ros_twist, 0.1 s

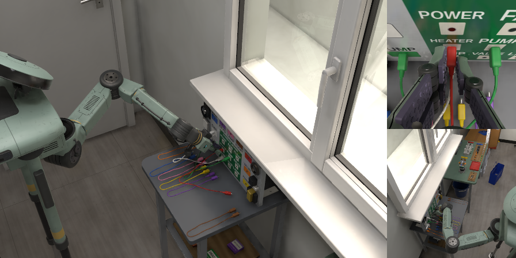R 811 -158 853, 64 -5 -77, -7 -100 0, 11. Base. Camera -63 -1390 2361, 39 63 -68, 84 -54 -1

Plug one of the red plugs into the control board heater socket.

twist: {linear: {x: 0.019, y: -0.001, z: -0.001}, angular: {x: 0.00, y: 0.00, z: 0.00}}
gripper: {position: 0.000}
cmd_vel: {linear: {x: 0.000, y: 0.000}, angular: {z: 0.00}}
